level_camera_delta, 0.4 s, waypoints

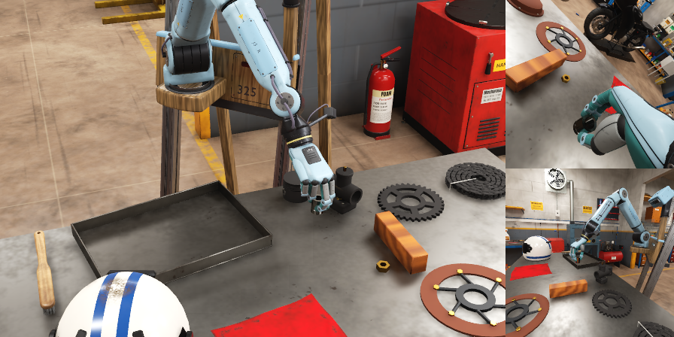R 144 877 1309, 0 100 0, 50 0 -87, 21, tips 15 27 125, 25 63 126, 6 62 125, -10 42 56, -22 42 51. Camera 998, 0 52 86, 100 1 0

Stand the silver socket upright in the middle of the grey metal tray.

R378500506500508500485t504527491i496484494m500492497r500501499l501499501
